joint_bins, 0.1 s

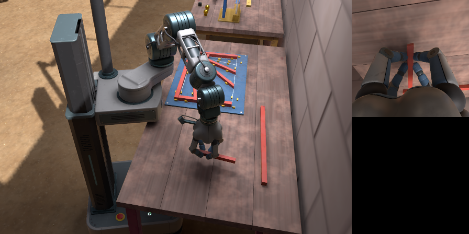R joints -41 116 41 82 0 57 -95, 309 -331 62, 0 0 -100, 94 35 0, 21, tips 0 -20 155, 20 0 155, 0 20 156, -20 0 155. Torso joints 582. Base. Camera 100 -1155 980, 9 74 -66, 99 -12 0

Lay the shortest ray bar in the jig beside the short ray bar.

123 130 125 132 129 126 124 9 128 128 128 128 128 128 128 128 128 128 128 128 128 128 128 128
